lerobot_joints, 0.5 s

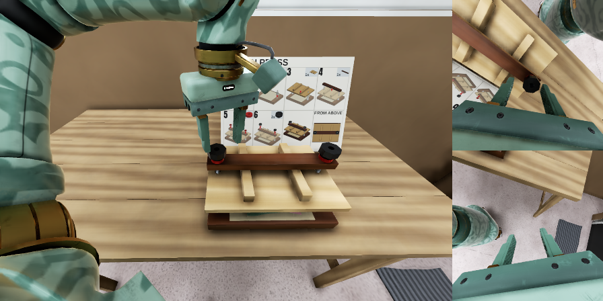R joints 144 101 -83 141 156 -118 21, 363 -340 149, 34 25 -91, 87 -45 20, 50. L joints 157 46 -107 120 164 -111 -14, 423 187 177, -2 0 -100, -87 49 1, 56. Torso joints 139. Base. Head 34 41. Camera 234 48 356, 62 43 -66, 57 -82 0
{"right_j1.pos": 144.2, "right_j2.pos": 101.1, "right_j3.pos": -82.6, "right_j4.pos": 140.5, "right_j5.pos": 155.8, "right_j6.pos": -117.9, "right_j7.pos": 20.6, "right_grip.pos": 46, "left_j1.pos": 157.3, "left_j2.pos": 46.4, "left_j3.pos": -106.9, "left_j4.pos": 120.4, "left_j5.pos": 164.1, "left_j6.pos": -110.9, "left_j7.pos": -13.9, "left_grip.pos": 51, "t1.pos": 139.0, "forward.pos": 0.0, "left.pos": 0.0, "turn_left.pos": 0.0, "pan.pos": 34.4, "tilt.pos": 41.3}

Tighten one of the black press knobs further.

{"right_j1.pos": 144.2, "right_j2.pos": 101.1, "right_j3.pos": -82.7, "right_j4.pos": 140.5, "right_j5.pos": 155.7, "right_j6.pos": -117.9, "right_j7.pos": 20.5, "right_grip.pos": 46, "left_j1.pos": 147.7, "left_j2.pos": 31.4, "left_j3.pos": -100.7, "left_j4.pos": 105.7, "left_j5.pos": 160.7, "left_j6.pos": -111.5, "left_j7.pos": -17.9, "left_grip.pos": 51, "t1.pos": 139.2, "forward.pos": 0.0, "left.pos": 0.1, "turn_left.pos": 0.0, "pan.pos": 34.3, "tilt.pos": 41.3}
